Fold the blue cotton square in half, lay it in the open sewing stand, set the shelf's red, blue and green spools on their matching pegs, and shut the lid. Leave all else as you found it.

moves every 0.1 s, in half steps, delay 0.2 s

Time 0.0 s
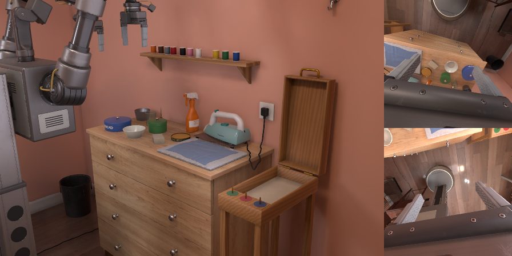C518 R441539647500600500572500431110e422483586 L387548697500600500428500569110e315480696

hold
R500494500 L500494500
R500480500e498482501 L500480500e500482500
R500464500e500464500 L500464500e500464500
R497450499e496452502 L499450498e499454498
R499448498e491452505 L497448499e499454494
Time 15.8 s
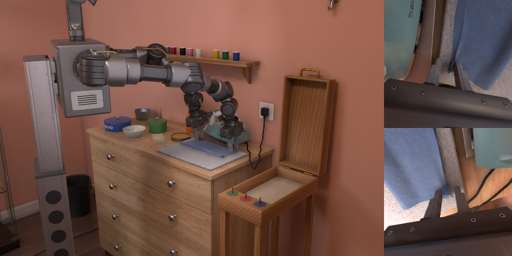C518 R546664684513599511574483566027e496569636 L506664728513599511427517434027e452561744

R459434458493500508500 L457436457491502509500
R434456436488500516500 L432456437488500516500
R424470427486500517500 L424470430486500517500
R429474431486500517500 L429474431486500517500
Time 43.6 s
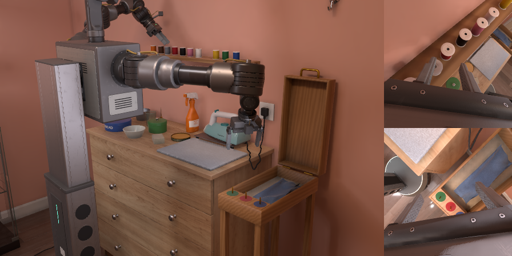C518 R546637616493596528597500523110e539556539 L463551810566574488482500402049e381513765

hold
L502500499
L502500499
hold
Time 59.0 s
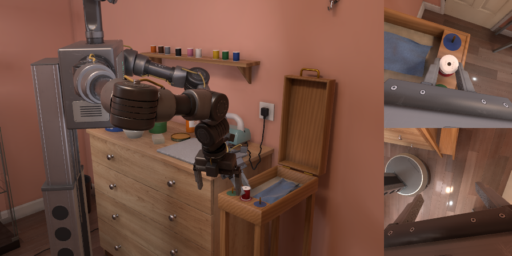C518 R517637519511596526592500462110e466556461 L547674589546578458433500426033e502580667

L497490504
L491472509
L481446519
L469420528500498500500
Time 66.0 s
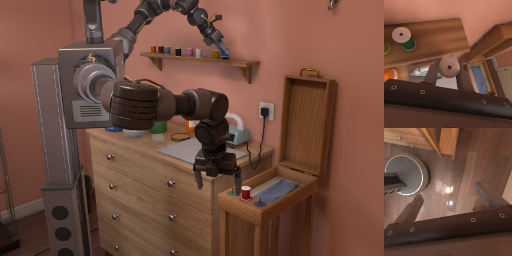C518 R517637519511596526592500462110e466556461 L539555712561575524536500407033e453497737

L509558432500520500500
L514576411500528500500
L515588401500534500500e553530481
L515590397500536500500
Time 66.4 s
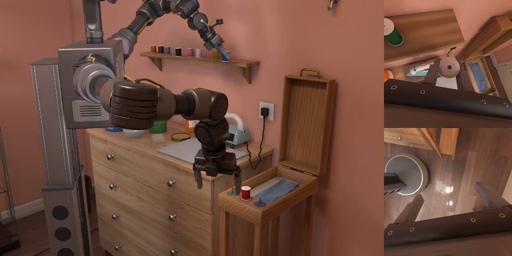C518 R517637519511596526592500462110e466556461 L539562704563575519528500404033e457499736

L511592394497536499500
L509592391497538499500
L508590392497538499500e564552470
L508588392500538500500
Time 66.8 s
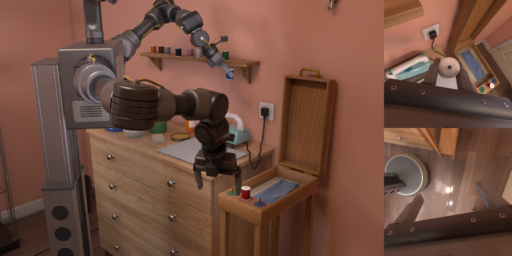C518 R517637519511596526592500462110e466556461 L542580683565576504505501400033e470506731

L504588389500540500500
L501586388499540498500
L501584388497540499500e555572459
L499584389500538500500
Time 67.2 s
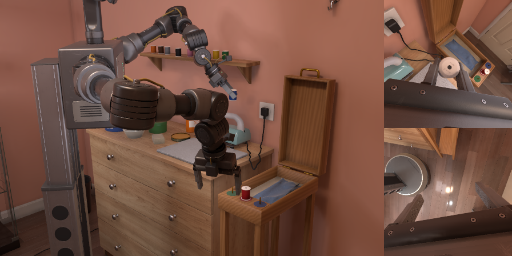C518 R517637519511596526592500462110e466556461 L544599661564576486478501403033e483518724

L498584387500538500500
L498584386499538498500
L499584389499536498500e539578442
L499586389499536498500e537578433
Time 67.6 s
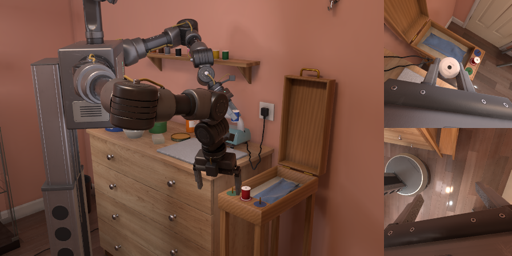C518 R517637519511596526592500462110e466556461 L544617638557576469452500412033e495533714

L503584392499534498500e531574427
L506588392500530500500
L513590398500526500500
L517590405499522498500
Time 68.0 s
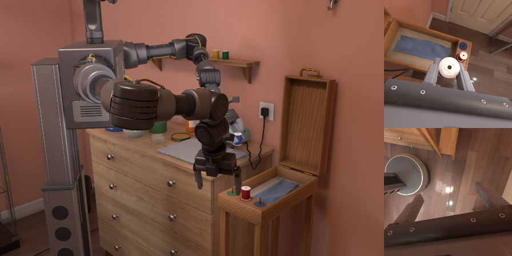C518 R517637519511596526592500462110e466556461 L544634615548576456432500427033e502549700

L521582421499516498500
L522570440499510498500
L521552459
L516534475
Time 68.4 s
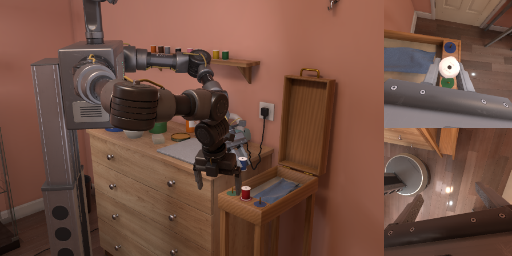C518 R517637519511596526592500462110e466556461 L547652595540576449421500438033e505565683

L509518488
L504506498500500500500
hold
hold
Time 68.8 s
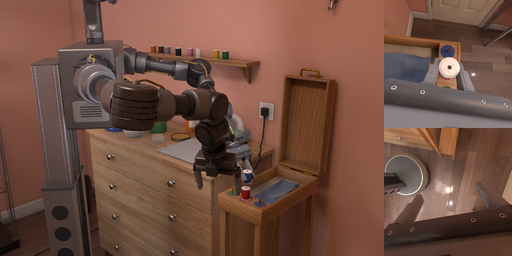C518 R517637519511596526592500462110e466556461 L550660589540575448420500440033e504572675

hold
L512502484
L525506466
L532508453
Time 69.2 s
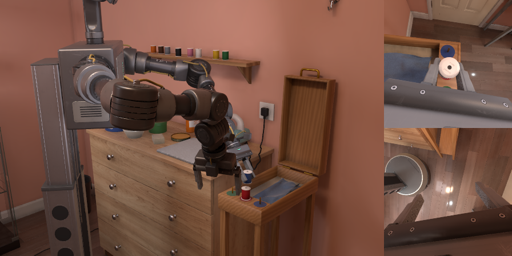C518 R517637519511596526592500462110e466556461 L550660589539575448420500440033e504572675

L534508450
L534510457
L525512466
L516516480
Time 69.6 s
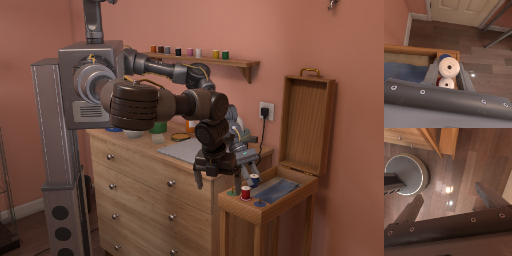C518 R517637519511596526592500462110e466556461 L556662581539576447420500440033e503576664

L508520489
L504524495
L502524499
L501526502
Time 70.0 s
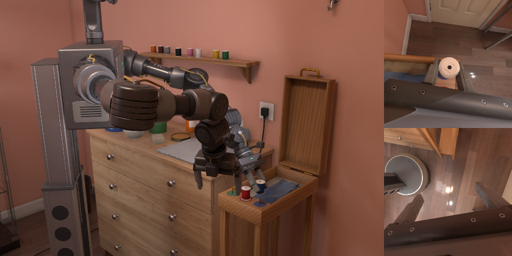C518 R517637519511596526592500462110e466556461 L560665575539576448420500440033e501580656

L498524501
L498524501
L499526503
L499524503
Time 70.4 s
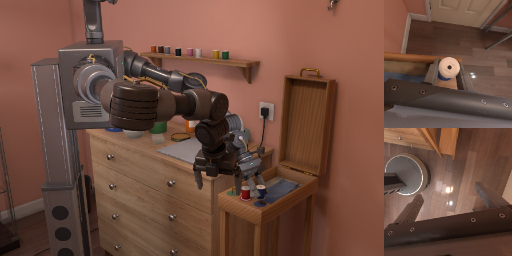C518 R517637519511596526592500462110e466556461 L560670575539575447420500440033e499584653

L499522503
L499514503
hold
hold
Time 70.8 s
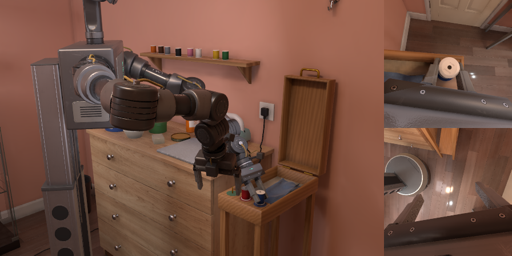C518 R517637519511596526592500462110e466556461 L560675575539575447420500440033e497589651

hold
L499500503502500499516
hold
hold
hold
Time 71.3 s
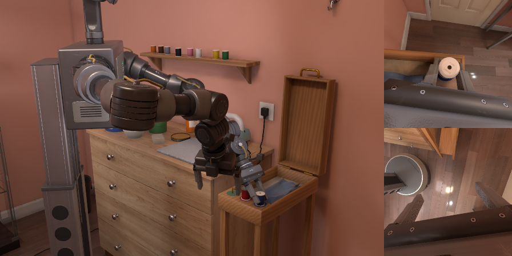C518 R517637519511596526592500462110e466556461 L560676575540575448420500440033e497589651

hold
hold
L496490502
L491474509
L485448524e528458560
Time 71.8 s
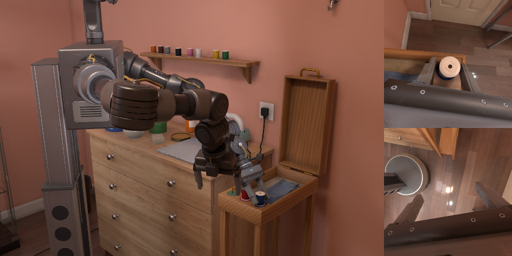C518 R517637519511596526592500462110e466556461 L560676575540576448420501440049e497589651

L477418537498500501500
L471396552
L467386565496502502500
L471386577493502504500
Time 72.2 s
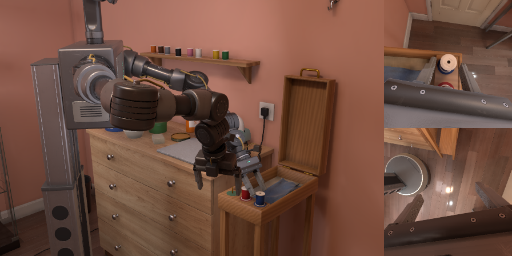C518 R517637519511596526592500462110e466556461 L557667579540575448420500440049e502581662

L475390588491500505500
L478396598491496505500
L479402604491492505500
L479406609491486505500e468430617
